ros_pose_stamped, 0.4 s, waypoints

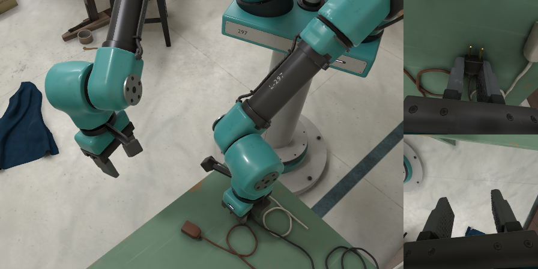R 787 -190 912, 2 26 -97, 99 -11 -1, 56. L 730 70 795, 1 0 -100, -92 39 -1, 21. Camera 1079 133 1546, -53 -25 -81, -43 90 0
right_pose: {position: {x: 0.7867, y: -0.1900, z: 0.9117}, orientation: {x: -0.740, y: -0.660, z: -0.094, w: 0.089}}
right_gripper: {position: 0.0560}
left_pose: {position: {x: 0.7296, y: 0.0699, z: 0.7950}, orientation: {x: -0.552, y: 0.834, z: -0.004, w: 0.002}}
left_gripper: {position: 0.0208}

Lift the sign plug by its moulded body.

right_pose: {position: {x: 0.7894, y: -0.1773, z: 0.9059}, orientation: {x: -0.740, y: -0.660, z: -0.094, w: 0.089}}
left_pose: {position: {x: 0.7282, y: 0.0760, z: 0.8330}, orientation: {x: -0.585, y: 0.809, z: -0.007, w: -0.057}}
left_gripper: {position: 0.0000}
